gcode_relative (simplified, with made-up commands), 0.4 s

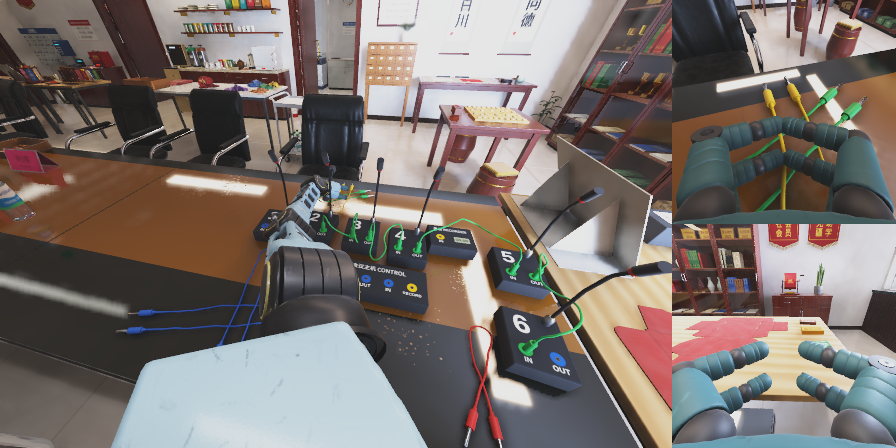R 490 -82 171, 92 -40 -4, -40 -92 1, 24, tips 19 -20 109, 19 20 109, -19 20 109, -19 -20 109. L 265 909 31, 58 63 -51, 73 -68 0, 0, tips 19 4 110, 19 -6 111, -19 -7 109, -19 6 109. Base. Head 78 40. Camera 69 87 544, 16 75 -64, 98 -21 0

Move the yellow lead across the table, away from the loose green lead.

T1 G91 G1 X-0.1 Y-0.3 Z0.1 A0.0 B0.0 C0.0 S24.8
T2 G91 G1 X-0.2 Y0.2 Z3.7 A0.0 B0.0 C0.0 S0.5
